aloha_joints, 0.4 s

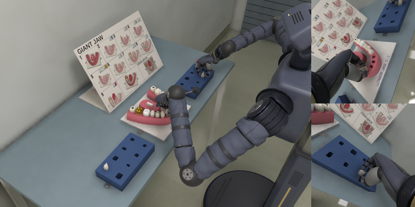R joints 80 63 -95 125 42 -67 72, 494 -228 61, 0 0 -100, 100 2 0, 10, tips 15 29 124, 16 65 125, 6 43 74, -10 40 66, -21 39 60. L joints 31 36 -27 121 48 -88 11, 492 151 84, 0 0 -100, -81 58 0, 5, tips 16 -33 124, 16 -60 125, 7 -45 63, -10 -43 56, -22 -42 51. Torso joints 658. Base. Camera 14 994 1020, 40 -62 -68, -84 -55 1
[0.549, 0.624, -0.475, 2.113, 0.831, -1.530, 0.184, 0.05, 0.016, -0.033, 0.124, 0.016, -0.060, 0.125, 0.007, -0.045, 0.063, -0.010, -0.043, 0.056, -0.022, -0.042, 0.051, 1.389, 1.098, -1.654, 2.186, 0.740, -1.162, 1.263, 0.11, 0.015, 0.029, 0.124, 0.016, 0.065, 0.125, 0.006, 0.043, 0.074, -0.010, 0.040, 0.066, -0.021, 0.039, 0.060, 0.658, 0.000, 0.000, 0.000]

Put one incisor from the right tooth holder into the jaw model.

[0.523, 0.624, -0.484, 2.104, 0.805, -1.502, 0.182, 0.04, 0.016, -0.032, 0.124, 0.016, -0.061, 0.126, 0.007, -0.045, 0.063, -0.010, -0.043, 0.056, -0.022, -0.042, 0.051, 1.384, 1.096, -1.655, 2.184, 0.732, -1.159, 1.266, 0.03, 0.015, 0.034, 0.124, 0.016, 0.058, 0.125, 0.006, 0.044, 0.074, -0.010, 0.040, 0.066, -0.021, 0.039, 0.060, 0.658, 0.000, 0.000, 0.000]
